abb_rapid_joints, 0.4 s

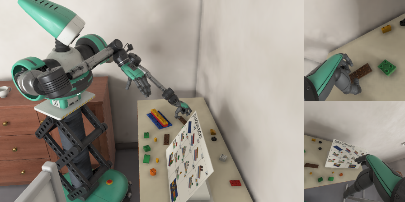R joints 112 21 -85 111 -108 94 -92, 429 40 1136, 0 -1 -100, 100 0 0, 96, tips 15 -12 123, 21 106 124, 4 106 125, -13 107 122, -28 104 102. L joints 30 61 -49 85 24 -62 88, 487 471 745, -1 0 -100, -60 -80 0, 26, tips 16 -18 107, 16 -75 107, 6 -43 74, -10 -40 66, -21 -39 60. Torso joints 291. Base. Camera 1018 -864 1700, -43 75 -50, 87 49 -2
T_ROB_R: MoveAbsJ [111.6,21.4,-85.2,111.0,-108.1,94.4,-92.1], vmax, fine, tool0;
T_ROB_R: g_MoveTo 96.0;
T_ROB_R: Set_thumb [14.9,-12.0,123.1];
T_ROB_R: Set_index [21.1,105.6,124.2];
T_ROB_R: Set_middle [3.9,106.3,125.3];
T_ROB_R: Set_ring [-12.5,106.7,121.6];
T_ROB_R: Set_little [-28.1,104.4,102.2];
T_ROB_L: MoveAbsJ [29.6,60.6,-49.5,84.7,23.6,-62.1,88.4], vmax, fine, tool0;
T_ROB_L: g_MoveTo 25.7;
T_ROB_L: Set_thumb [16.0,-18.4,106.6];
T_ROB_L: Set_index [16.3,-75.0,107.3];
T_ROB_L: Set_middle [6.3,-43.1,73.9];
T_ROB_L: Set_ring [-10.2,-40.2,65.9];
T_ROB_L: Set_little [-21.3,-39.3,59.8];
Set_torso [290.8];
Set_base [0.0,0.0,0.0];

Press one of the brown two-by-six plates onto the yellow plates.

T_ROB_L: MoveAbsJ [29.5,59.8,-49.6,83.6,22.7,-61.5,88.7], vmax, fine, tool0;
T_ROB_L: g_MoveTo 25.9;
T_ROB_L: Set_thumb [15.9,-18.2,106.5];
T_ROB_L: Set_index [16.3,-74.7,107.2];
T_ROB_L: Set_middle [6.3,-43.1,74.0];
T_ROB_L: Set_ring [-10.3,-40.2,65.4];
T_ROB_L: Set_little [-20.9,-39.4,59.8];
Set_base [-0.1,0.0,0.0];
